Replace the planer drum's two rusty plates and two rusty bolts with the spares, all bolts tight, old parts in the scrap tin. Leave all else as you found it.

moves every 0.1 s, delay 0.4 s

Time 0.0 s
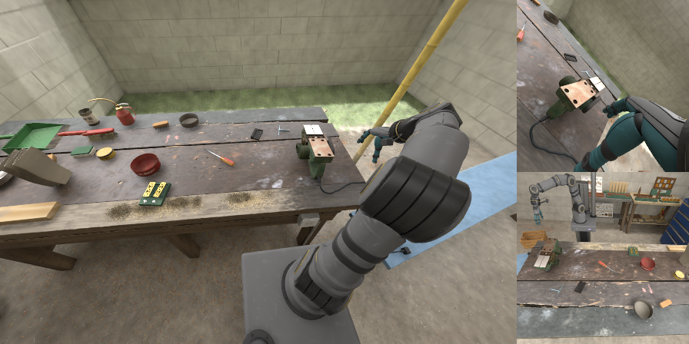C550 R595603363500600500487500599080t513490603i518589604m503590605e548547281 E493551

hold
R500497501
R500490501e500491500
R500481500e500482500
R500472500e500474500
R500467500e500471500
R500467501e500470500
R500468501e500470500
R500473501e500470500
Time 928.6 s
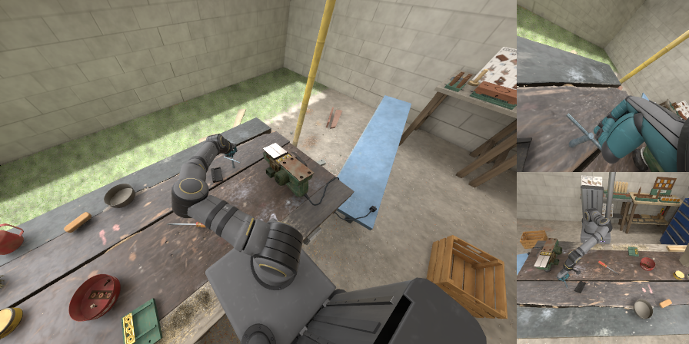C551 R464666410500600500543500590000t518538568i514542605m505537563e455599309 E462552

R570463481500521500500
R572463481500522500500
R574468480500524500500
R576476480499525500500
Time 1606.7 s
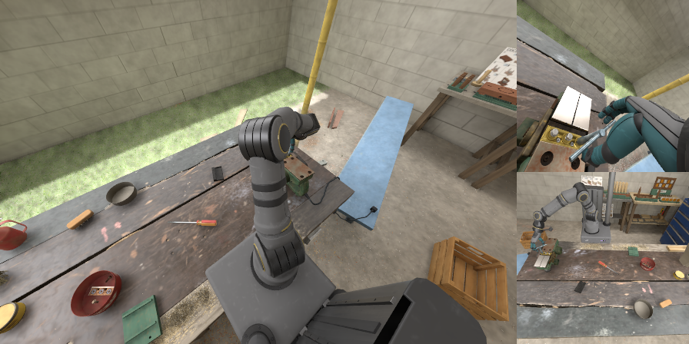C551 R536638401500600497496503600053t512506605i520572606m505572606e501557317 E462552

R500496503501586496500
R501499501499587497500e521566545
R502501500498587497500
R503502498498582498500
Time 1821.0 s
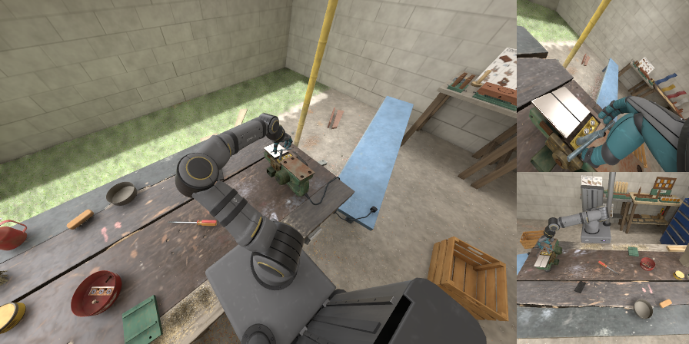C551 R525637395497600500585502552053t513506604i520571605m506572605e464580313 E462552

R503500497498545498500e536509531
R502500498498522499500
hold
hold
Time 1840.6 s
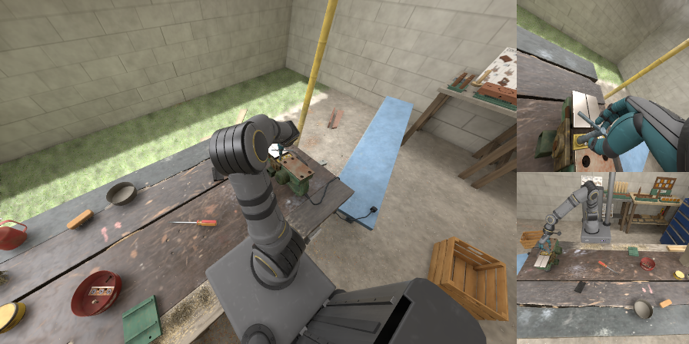C551 R525640394500600499513501599022t513522604i520557605m505557605e493554308 E462552

R500506500500499501500
Rt500502500i500497500m500498500
Rt500504500i500495500m500496500
hold
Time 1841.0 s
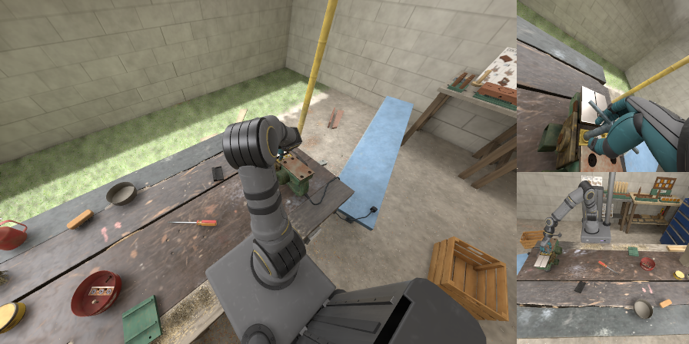C551 R526646394500600498502502600022t513522604i520557605m505557605e497554312 E462552

Rt500503500i500495500m500496500
Rt500503500i500495500m500496500
Rt500503500i500495500m500496500
Ri500495500m500496501
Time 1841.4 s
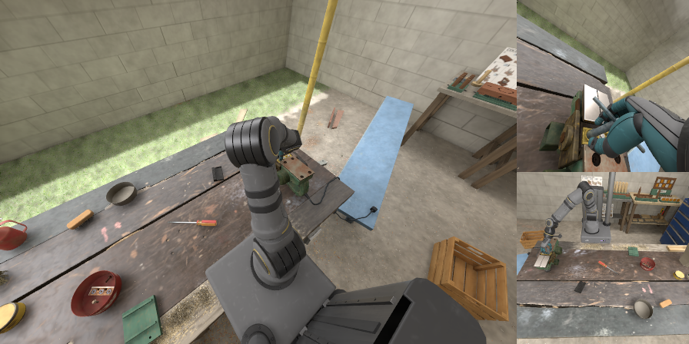C551 R525648394499600498501502600018t513524604i520555605m505555605e497555313 E462552

Rt500503501i500494500m500496501
Rt500503500i500499499m500495500
Rt500502500i500500499m500500499
Rt500504498i499497498m500497498
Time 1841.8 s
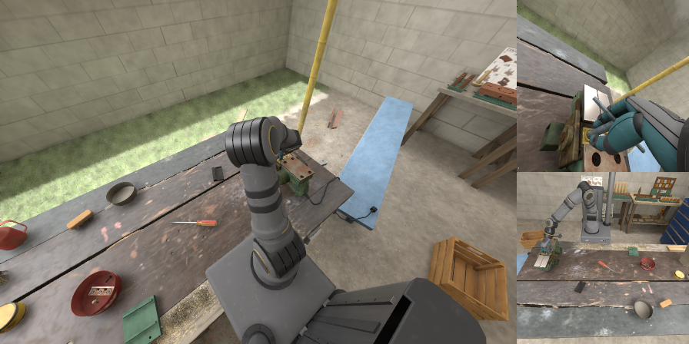C551 R525648394499600498501502600009t513527604i520549606m505550605e498555313 E462552

Rt501508497i499494498m500495497
Rt501507498i499494499
Ri499496499
hold
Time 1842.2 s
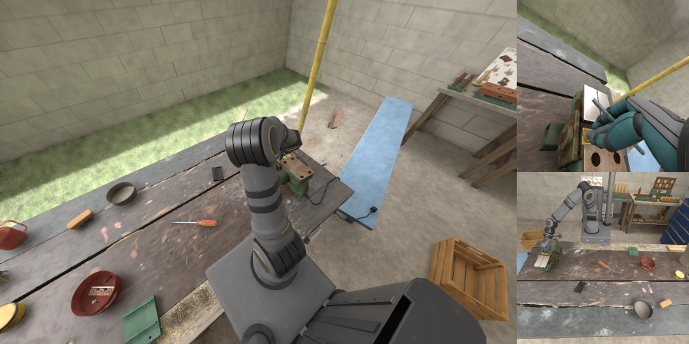C551 R526648394499600498501502600006t513529605i520547605m505548606e497555313 E462552

Rt501507498
hold
hold
R493491500500501500500
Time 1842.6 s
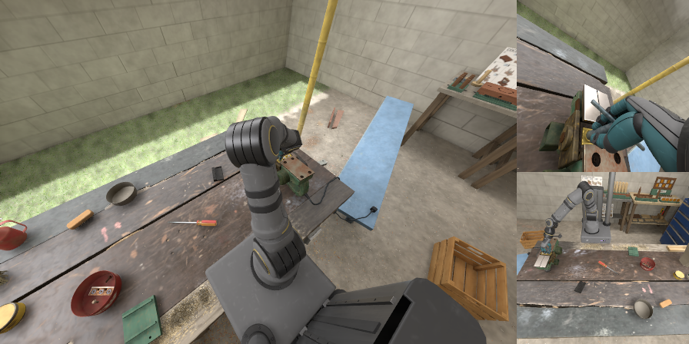C551 R526648394499600498501502600004t513529604i520545605m506548606e497555313 E462552

R483483500500503500500
R464480499500507500500
R448485498501512500500t501508497e462501474
R440500496501522499500t501507498e437517477
R440515495501532499500t501508497e411542479
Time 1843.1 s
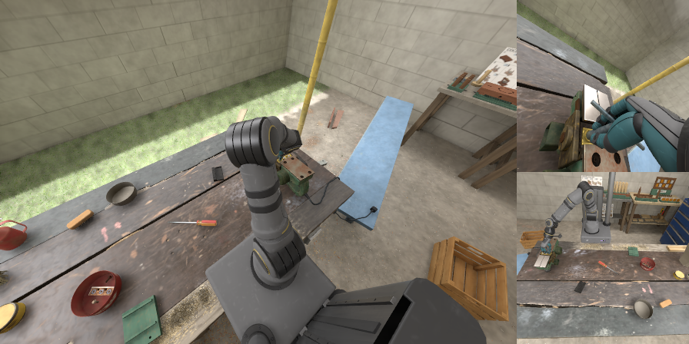C551 R525648394499600498501502600004t513529604i520545605m506548606e497555313 E462552

R444528494502540499500t501509497i499496499
R449536494503545499500t502510497i499495499m499495498
R454538493503547498500i499495498
R461538492503549498500
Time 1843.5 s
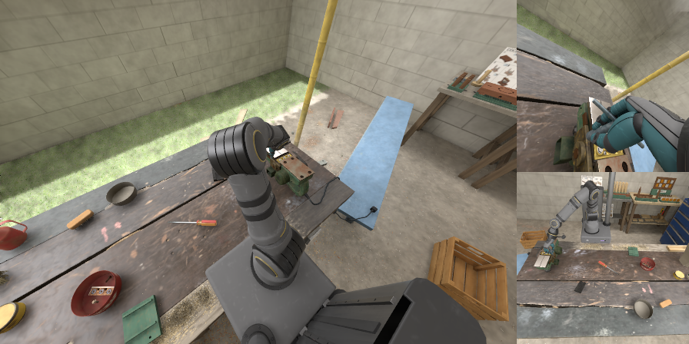C551 R513644393499600498512502599003t513530604i520545605m506547605e488554306 E462552

R467535492502549497500t501509497
R473532492502550497500
R476529492502550497500
R477527492502550497500e500549518
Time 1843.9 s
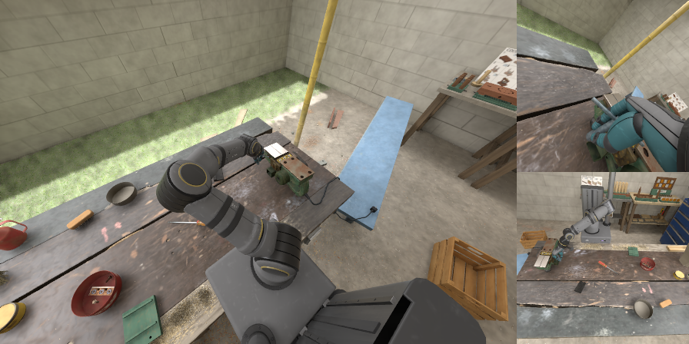C551 R497653391500600499552501585003t513530604i520545606m505547605e459577300 E462552

R477527492501549498500e507540525
R478527492501548498500
R480525492500545498500
R484524493500540499500
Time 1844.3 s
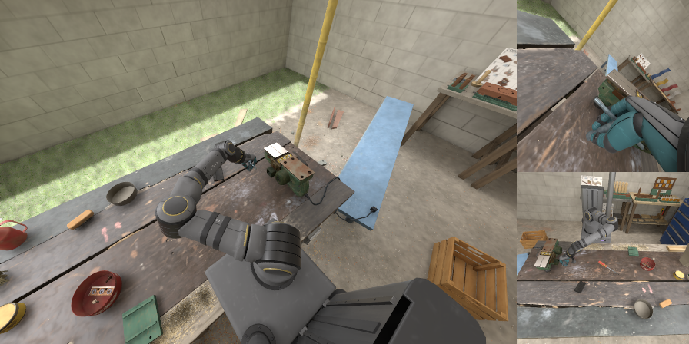C551 R487663388502600500587498549003t513530604i520545605m505547605e450603297 E462552

R488524495500528499500
R492525497500517500500
R496520499
hold
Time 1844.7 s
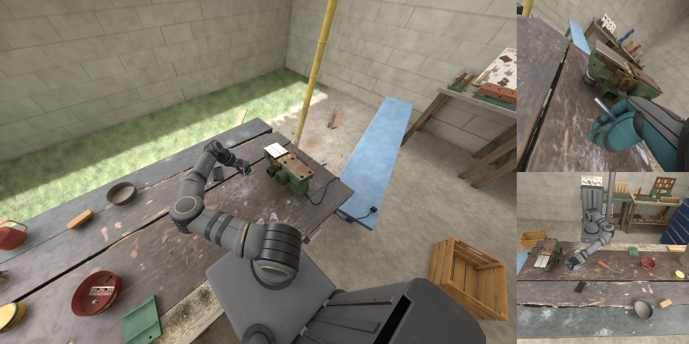C551 R480672386505600500600495501003t513530604i520545605m505547605e452614305 E462552

hold
hold
R500500500
hold
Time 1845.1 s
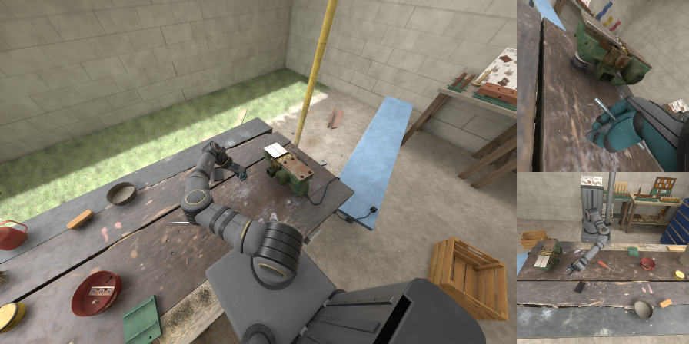C551 R477679384506600499597494477003t513530604i520545605m505547605e456617312 E462552

hold
hold
hold
hold
R501502501498503500500
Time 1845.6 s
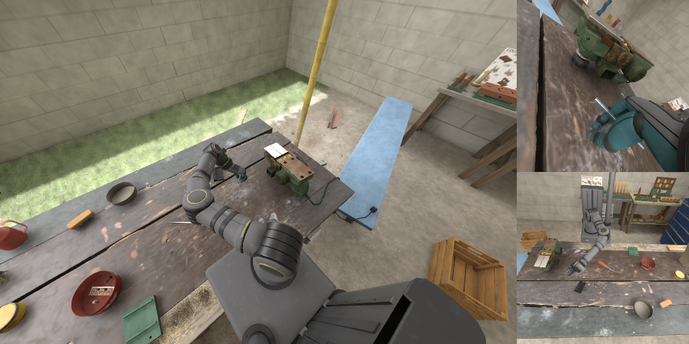C551 R477680384505600499597495476003t513530604i520545605m505547605e456618312 E462552

R501504501497506499500
R501506502497506499500
R501507501498505499500
hold
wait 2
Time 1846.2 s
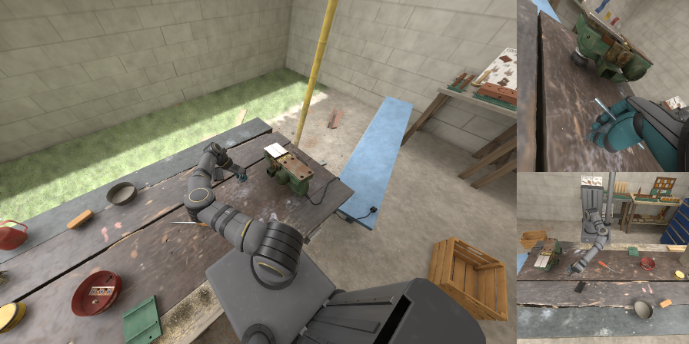C551 R477681385506600497596494473003t513530604i520545605m505547605e457618314 E462552

hold
Rt500507497i499497499m500497498
Rt500502500i500499500m500499500
Rt500499500i500501500m500501500
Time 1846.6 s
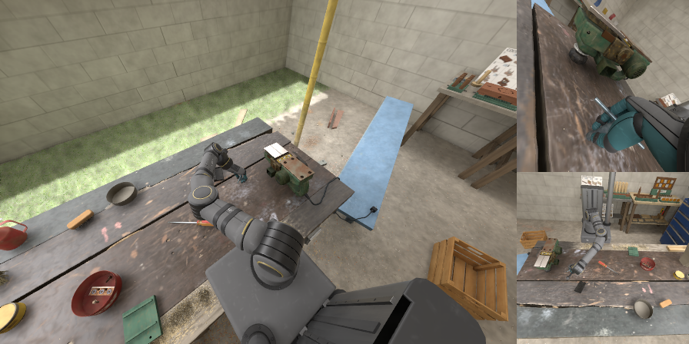C551 R477683385506600496595493470005t513529604i520546605m505547605e458619316 E462552

Rt500499500i500501500m500501500
Rt500498500i500502500m500502500
Rt500498500i500503500m500503500
Rt500494500i500508500m500507500
Ri500508500
Rt500497500
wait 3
R501490500501500501500
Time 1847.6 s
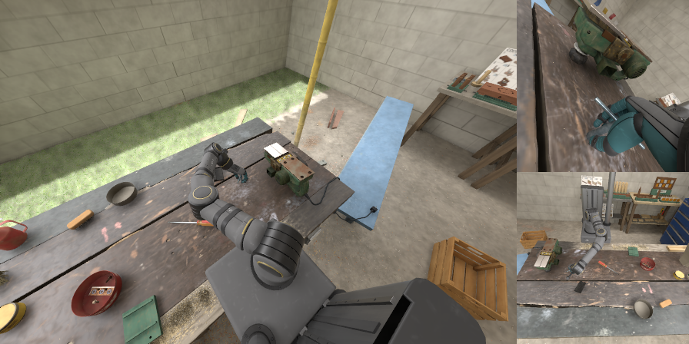C551 R477683385506600496595493470016t512525604i520552605m505553605e459619316 E462552

R501479500502500502500
R501466500503500504500e491484489
R501459500503500504500
R501461499502500504500
R501466500502500503500
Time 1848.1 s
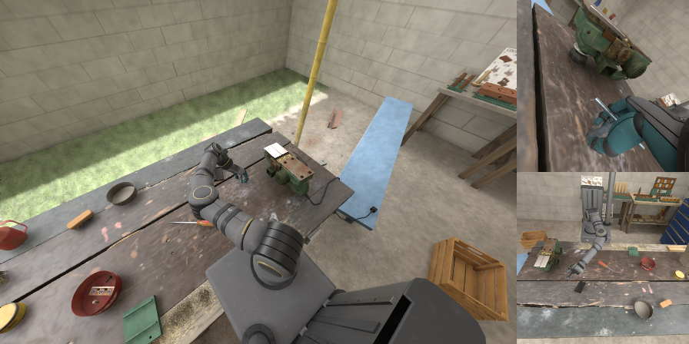C551 R477682385506600496595493470019t513524604i520555605m505555605e458619316 E462552

R501478500
R501488500501500501500
hold
hold
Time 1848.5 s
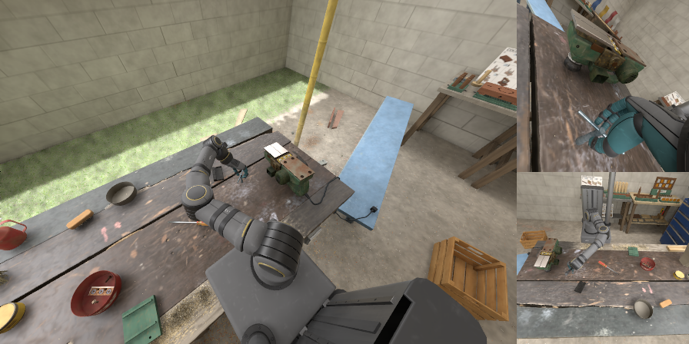C551 R477671385502600499595498470019t513524604i520555605m505555605e456613313 E462552

hold
hold
Rt500499500i499502500
Rt500492502i499510502m500493495
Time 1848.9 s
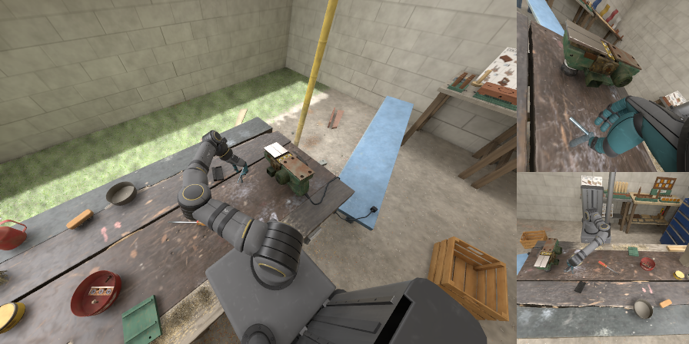C551 R477666385500600500595500470019t513524604i520555605m505555605e455610312 E462552

Rt500480502i498522502m499483480
Rt500471500i495528499m500481465
Rt500473497i495524496m500489468
Ri495514496m501497478
Rm501499491
Rt500496499i498502499m500500495
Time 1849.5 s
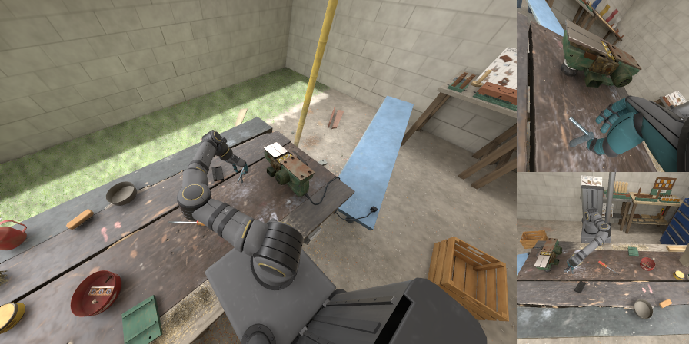C551 R477666385500600500595500470027t512517606i520565607m505548599e455610312 E462552

Rm500501496
R501495500t500510502i499490502
R502487500501499500500t500517502i499484502
R503482500502496501500t500516501i500483501
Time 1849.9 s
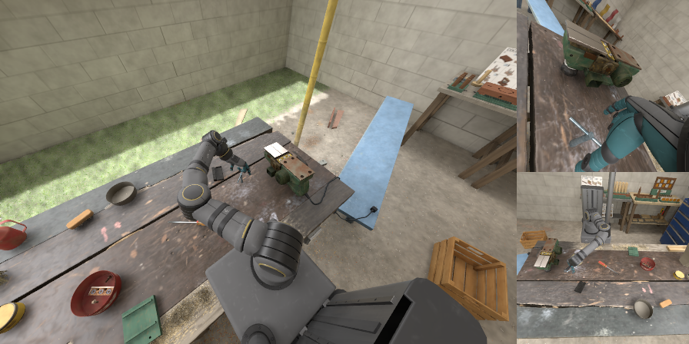C551 R477666385500600500595500470058t512491603i514588604m505536566e455610312 E462552

R503485499505490502500t500511500i500488500
R503491499508485503500t500509500i500489500
R503497498511481504500t500511500i500488500
R503499498512479504500t500512500i500489500e486497462
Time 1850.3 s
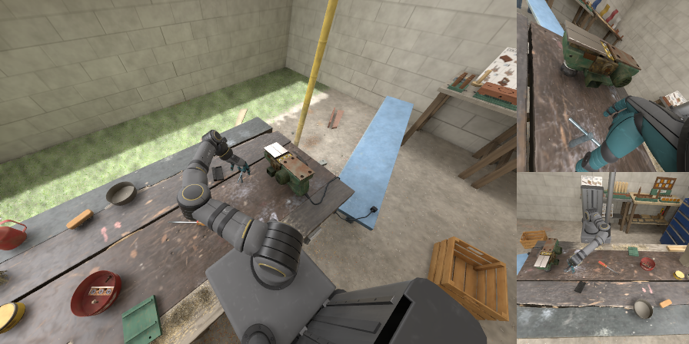C551 R477665385500600500596500470049t512497605i513581605m505537562e455609312 E462552

R503500498513478504500t500510500i500494500
R504501498513478503500t500499500
R504501498513478504500t501503499i501492499m500500499
R504502498513478504500t500500499i500499500m500499500
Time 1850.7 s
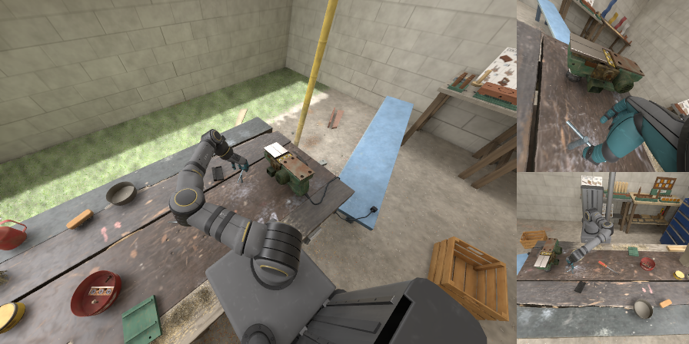C551 R478661385497600507598504483028t512511605i513565605m505537562e452606305 E462552

R504503498513478504500t500506499i500496499e496491469
R505503498514478504500t500501500i500502500m500500501e498489473
R505503498514478504500t500501500i500499500e499486475
R505503498514478504500t500504499i500495499m500500499e502477482
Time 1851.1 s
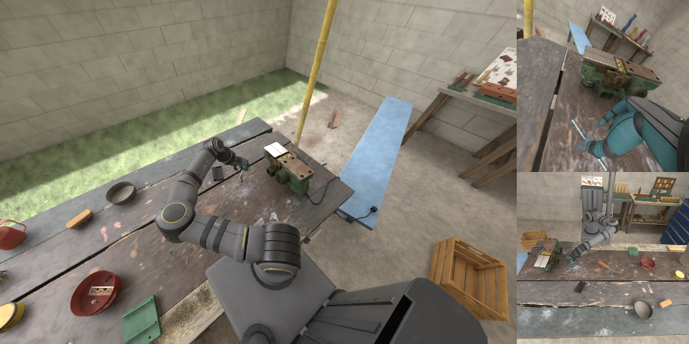C551 R479661384489598518599510507018t513517605i513558605m505537562e449605294 E462552

R505504499514478504500t501509498i501491498m500500497e505469490
R505504499513478504500t500500501i500502500m500500501e508463498
R506505498513478503500m500500501e508469502
R508505497513479503500t499495501
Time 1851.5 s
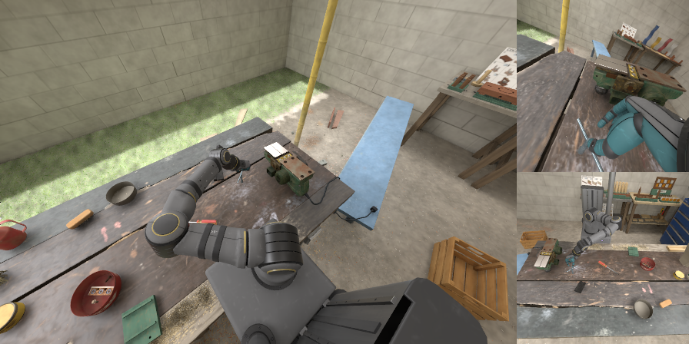C551 R479662384479594528594512531013t513521604i513556605m505537562e448602285 E462552

R508505497513479503500i499503501
R507503499514479503500
R505502501514477504500
R505502502514477505500
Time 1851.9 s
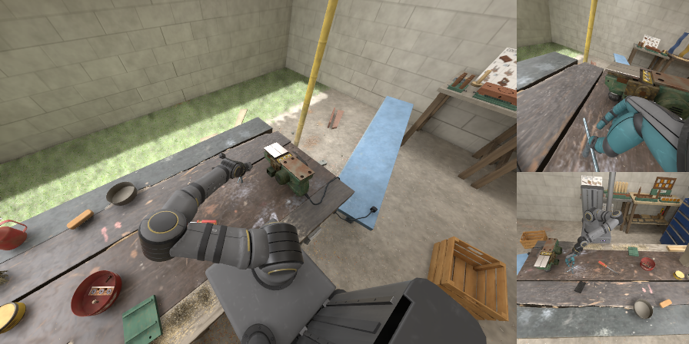C551 R480664384467588534584511554009t513523604i513554605m505536562e450593283 E462552

R507504502512477507500
R511510499508479508500e503523533
R512512498505482508500e510465558
R508507500505485508500e521422571
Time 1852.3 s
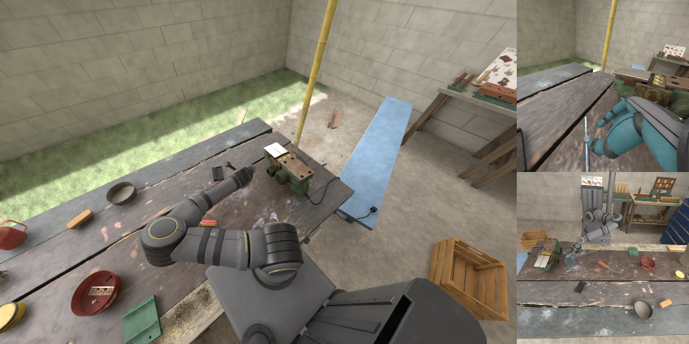C551 R482666383456582537570505571013t512521604i513557606m505536562e448602282 E462552

R504501502505487507500e527426566
R502499503506488507500e525455552
R505502502505486507500
R507506500505484509500e522507546
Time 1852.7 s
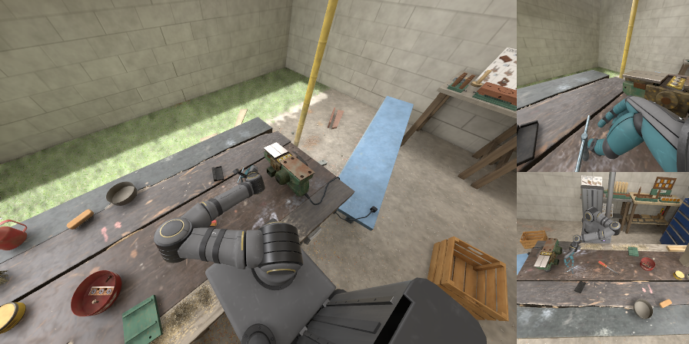C551 R484668383443575533552502585013t512521604i513557606m505536562e448612289 E462552

R508508500504483508500e524513545
R508508500503486508500e524510540
R505505500502490505500
hold
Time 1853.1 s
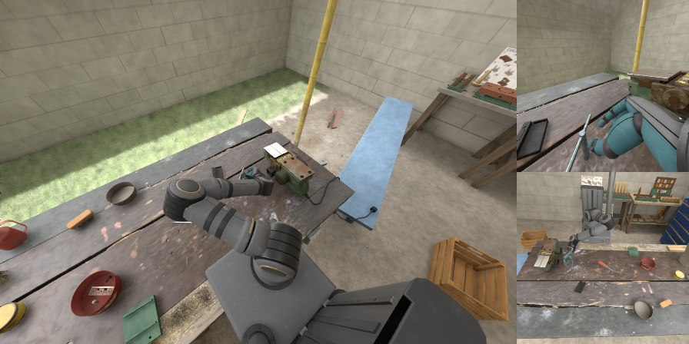C551 R484669383433569528540501592013t512521604i513557606m505536562e454595307 E462552

hold
hold
hold
hold
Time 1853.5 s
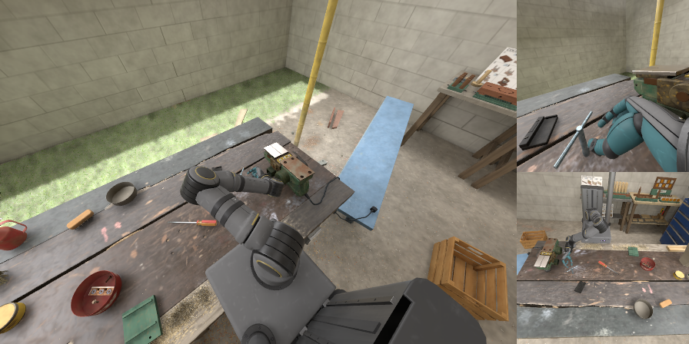C551 R486671382424562520526500597013t512521604i513557606m505536562e461598319 E462552

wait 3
R493506502e503496502
R486511504e505492503
R481515505e509488506
R481515505500499500500e508488506
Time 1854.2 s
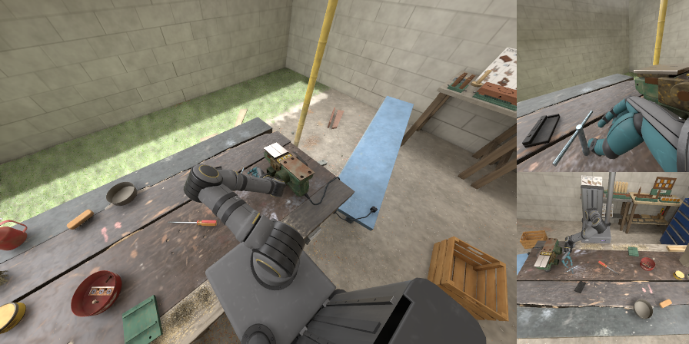C551 R486671382423562518524500597013t512521604i513557606m505536562e461598320 E462552

R483513505e508492506
R485512504e502498502
R489508503
R494505502500500500500
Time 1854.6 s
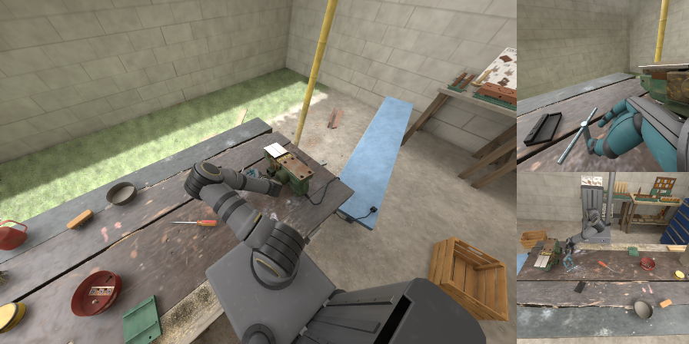C551 R483675383423561519524500597013t512521604i513557606m505536562e463597321 E462552

R497502501
Rt500502500i500496500
Rt500505500i500494500
Ri500494500
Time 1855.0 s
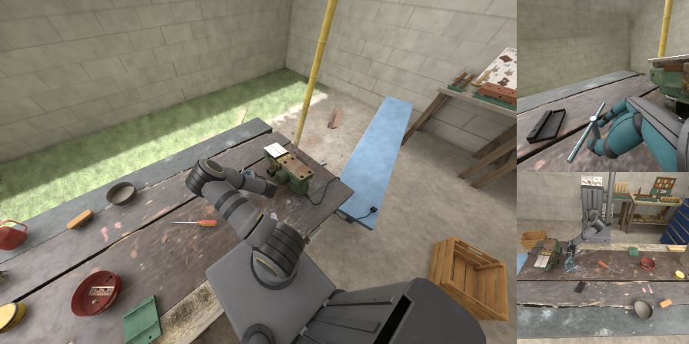C551 R478678384423562518523500597013t512521604i513557606m505536562e464595322 E462552

Rt500504500i501493500
Rt500503500i501494500
Rt500503500i501494500
Rt500504500i501493499
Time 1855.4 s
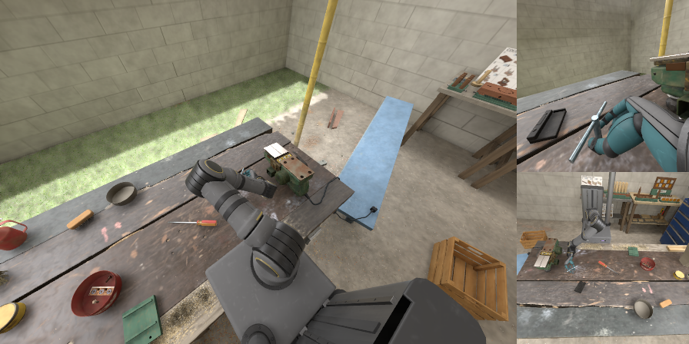C551 R478679384423561518523500597009t513523604i513554606m505536562e464595322 E462552

Rt500499500i500497499
Rt501504499i501494498
Rt501510497i502490496m500500497
Rt501514495i502488495
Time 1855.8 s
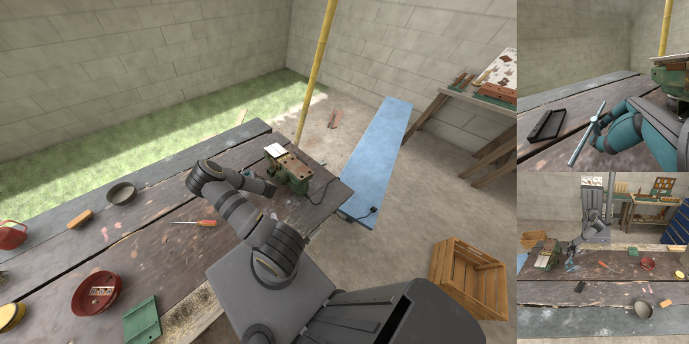C551 R478678384423561518523500597003t513527604i514548606m505536562e464595322 E462552

Rt501513496
Rm500500497
Ri502488496
Rm500500497
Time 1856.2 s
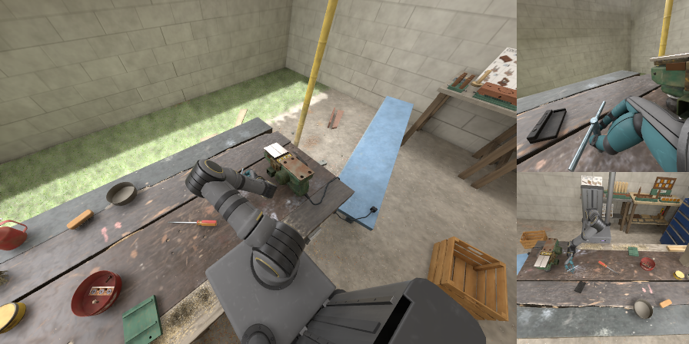C551 R478679384423561518523500597001t513527604i514545605m505536561e464595322 E462552

Rm500500497
hold
R500497500
R500487502t502512496i502488495m500500498
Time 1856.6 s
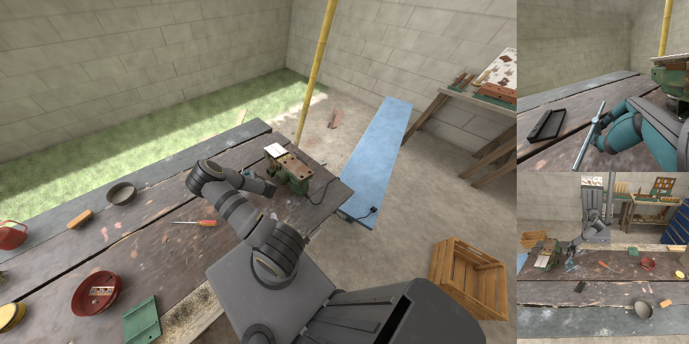C551 R478679384423561518523500597000t512528604i514546606m505537558e464595322 E462552

R500477505500500499500
R499474509499498494500
R498477513499495488500
R497482517498493482500m500501499
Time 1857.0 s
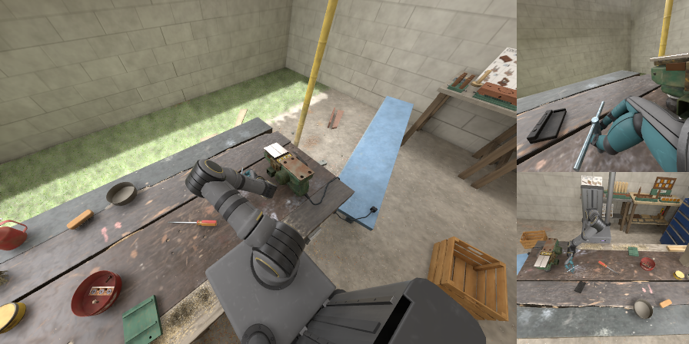C551 R478678384423561518523500597000t512528604i514545606m505537555e464595322 E462552

R497487521498492478500
R496489524498491475500
R495491525498491474500
R495492526497491474500
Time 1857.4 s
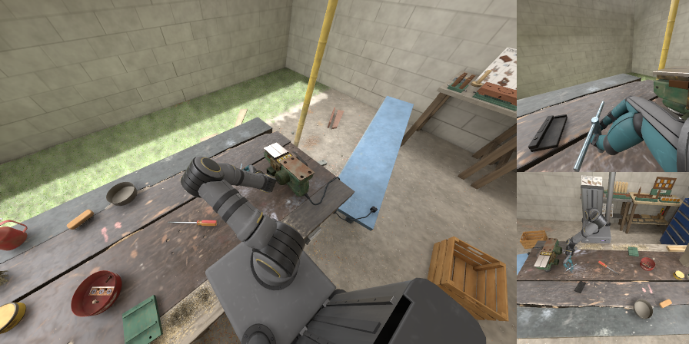C551 R478672387427567516520499598000t512528604i514545606m505537554e463590319 E462552

R495493527498491474500
R495494527499491474500e493508494
R495495526501490474500
R495495526502490474500
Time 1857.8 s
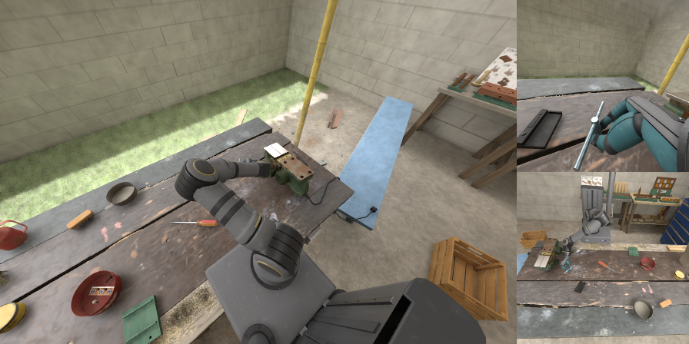C551 R477669393445583508510498599001t512528604i514545606m505538553e462587315 E462552

R494496525503490474500
R494498525503491474500
R494499525503491474500
R494501524503491474500
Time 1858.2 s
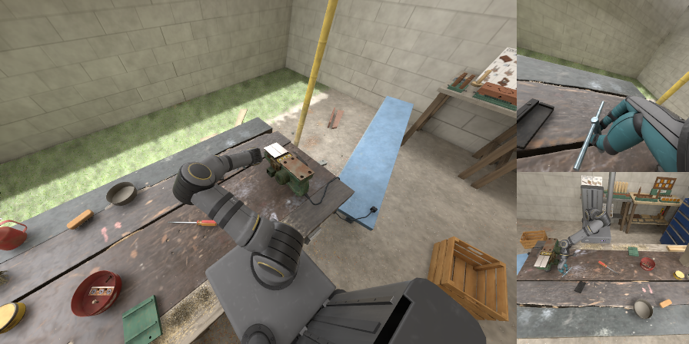C551 R476668401468595502500497600001t512528604i514545606m505538553e460588313 E462552

R494503524503490474500
R494506524505490475500
R494509525506490475500e495534501
R494511525508490476500
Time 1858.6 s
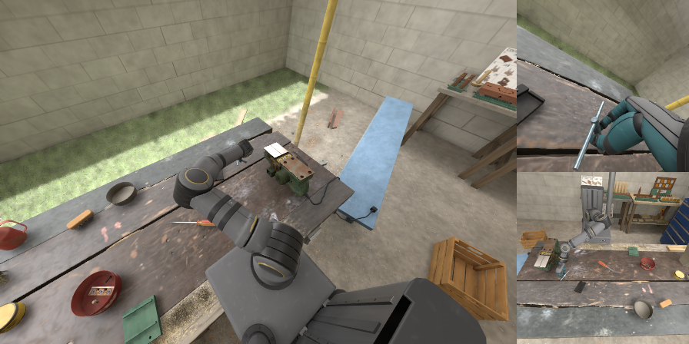C551 R475668408495600503489496599001t512528604i514545606m505538553e458593313 E462552

R494514524509490476500t503512496
R494515524509490476500
R495517523509490476500
R495517522508490476500
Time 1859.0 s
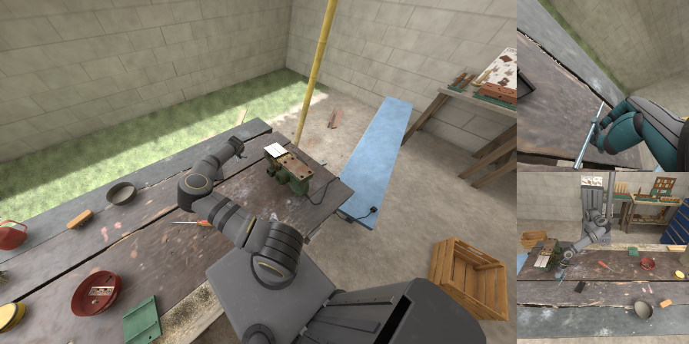C551 R474669416521597509478496597001t512528604i514545606m505538553e457600314 E462552

R496519519508491478500
R496522514506493484500
R497525510504495490500
R499521505
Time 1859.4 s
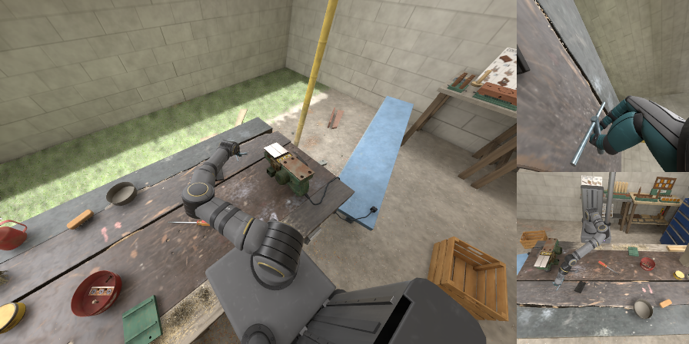C551 R473674423543588520467494594001t513528604i514545606m505538553e457612314 E462552

R500513503
hold
hold
hold
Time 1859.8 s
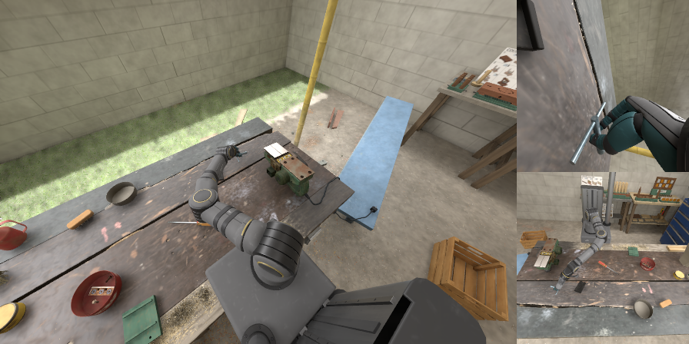C551 R472680428555578529459495591001t514528604i514546606m505538553e459622315 E462552

hold
hold
hold
hold
hold
